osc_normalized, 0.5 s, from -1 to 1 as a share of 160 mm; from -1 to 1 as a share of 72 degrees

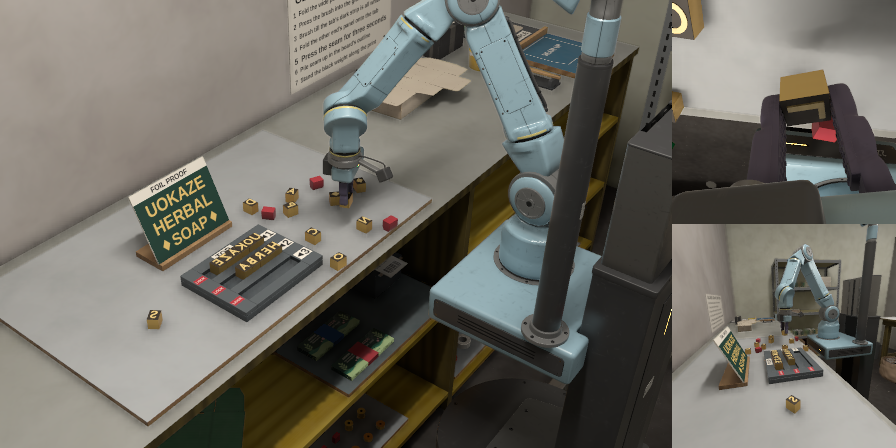R 415 193 90, 0 0 -100, 37 -93 0, 26. Camera -496 1366 1064, 51 -64 -57, -78 -62 0

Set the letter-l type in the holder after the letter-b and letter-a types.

[0.124, 0.664, 0.004, -0.002, 0.002, -0.561, 0.99]
